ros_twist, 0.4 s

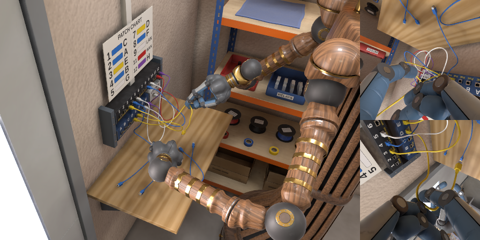R 543 192 400, 72 40 -56, -58 79 -18, 0, tips 0 21 147, 9 1 179, 0 -24 105, -11 1 179. L 581 336 257, 21 -82 -54, 26 57 -77, 0, tips 0 -21 147, 20 0 178, 0 25 104, -20 0 179. Base. Camera 266 1226 1254, 22 -72 -66, -94 -34 5

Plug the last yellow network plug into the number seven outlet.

right_twist: {linear: {x: 0.000, y: 0.000, z: 0.000}, angular: {x: 0.00, y: 0.00, z: 0.00}}
right_gripper: {position: 0.000}
right_thumb: {thumb_x: 0.000, thumb_y: 0.000, thumb_z: 0.000}
right_index: {index_x: 0.000, index_y: 0.000, index_z: 0.000}
right_middle: {middle_x: 0.000, middle_y: 0.000, middle_z: 0.000}
right_ring: {ring_x: 0.000, ring_y: 0.000, ring_z: 0.000}
left_twist: {linear: {x: -0.065, y: -0.008, z: 0.020}, angular: {x: 0.00, y: 0.63, z: 0.03}}
left_gripper: {position: 0.000}
left_thumb: {thumb_x: 0.000, thumb_y: 0.000, thumb_z: 0.003}
left_index: {index_x: 0.000, index_y: 0.000, index_z: 0.000}
left_middle: {middle_x: 0.000, middle_y: 0.000, middle_z: 0.000}
left_ring: {ring_x: 0.000, ring_y: 0.000, ring_z: 0.000}
cmd_vel: {linear: {x: 0.000, y: 0.000}, angular: {z: 0.000}}
